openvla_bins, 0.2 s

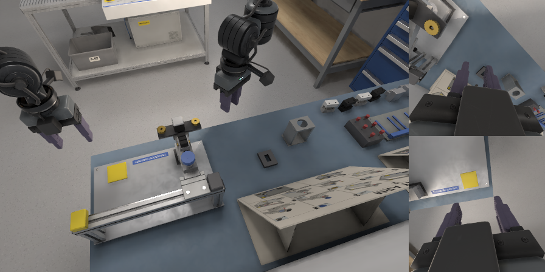R -335 7 558, 2 58 81, -96 24 -15, 63. L 74 -96 638, 1 58 82, 69 -59 41, 31. Base. Camera 1500, -2 -57 -82

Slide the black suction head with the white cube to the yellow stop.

128 128 128 128 128 128 174 143 123 129 128 92 76 83 128 128 128
